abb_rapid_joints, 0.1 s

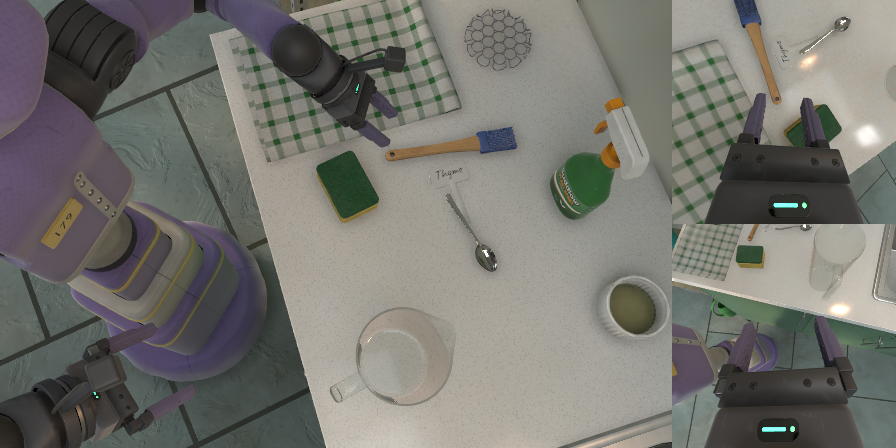R joints 53 52 -9 132 -81 87 1, 309 -104 265, 37 70 -60, 90 -43 5, 68. L joints -11 58 19 127 -138 68 40, 367 322 98, 73 8 -67, 23 -97 12, 40. Torso joints 406. Camera 480 -57 939, -12 24 -96, 88 47 1
T_ROB_R: MoveAbsJ [53.3,52.1,-8.7,132.4,-81.4,87.4,0.9], vmax, fine, tool0;
T_ROB_R: g_MoveTo 68.0;
T_ROB_L: MoveAbsJ [-10.7,57.7,19.0,127.4,-138.3,68.1,40.3], vmax, fine, tool0;
T_ROB_L: g_MoveTo 40.0;
Set_torso [405.8];

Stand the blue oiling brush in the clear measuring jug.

T_ROB_R: MoveAbsJ [53.3,52.1,-8.6,132.4,-81.3,87.4,0.8], vmax, fine, tool0;
T_ROB_L: MoveAbsJ [0.5,56.5,3.9,123.8,-150.7,74.0,50.2], vmax, fine, tool0;
